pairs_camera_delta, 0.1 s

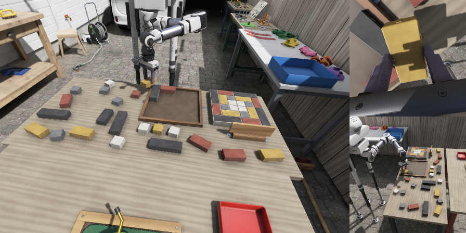R -155 -228 978, -7 73 68, -80 -45 40, 49. Base. Camera 1405, 6 -73 -68

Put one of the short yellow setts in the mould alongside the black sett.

position x=+28 y=+13 z=-13 rotation rx=+0.4 ry=-7.2 rz=-6.8 grip=-10
